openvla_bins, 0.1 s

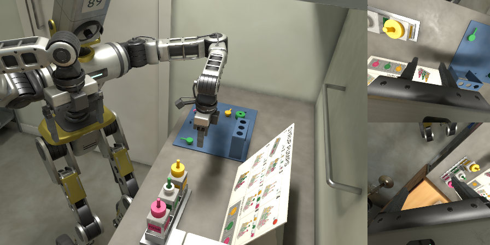R -262 11 822, -5 80 60, 74 -37 55, 110. L 64 53 1122, -5 80 60, 29 -56 78, 54. Base. Camera 920, 5 -80 -60

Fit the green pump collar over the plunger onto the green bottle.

128 128 128 128 128 128 255 139 119 147 129 111 116 125 128 128 128
